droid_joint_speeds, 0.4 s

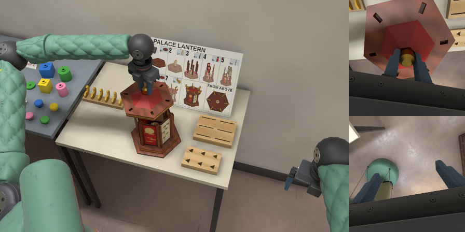R joints 15 113 6 118 119 -97 28, 510 -538 340, 0 0 -100, 0 -100 0, 110. L joints 112 42 -88 111 111 -99 65, 667 117 294, 0 1 -100, -11 -99 -1, 27. Torso joints 467. Base. Camera -48 -439 1236, 54 33 -78, 50 -87 -2

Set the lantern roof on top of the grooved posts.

[0.00, 0.00, 0.00, 0.00, 0.00, 0.00, 0.00, 0.00, -0.06, -0.07, -0.04, 0.03, -0.06, 0.09, 0.11, 1.00, 0.001, 0.000, 0.000, 0.002]
